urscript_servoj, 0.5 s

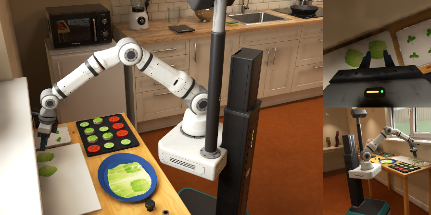R joints -47 45 78 -4 42 11, 545 504 74, 21 16 -97, 62 -79 0, 37. Torso joints 392. Base. Camera -535 1289 870, 47 -76 -45, -85 -52 -1
servoj([-0.8182, 0.7873, 1.3554, -0.0662, 0.7383, 0.1959])
rq_move(170)
set_torso([0.392])
set_base([0.000, 0.000, 0.0000])

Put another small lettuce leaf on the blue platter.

servoj([-0.8157, 0.8230, 1.3507, -0.0679, 0.7053, 0.1952])
set_base([0.000, 0.000, -0.0002])
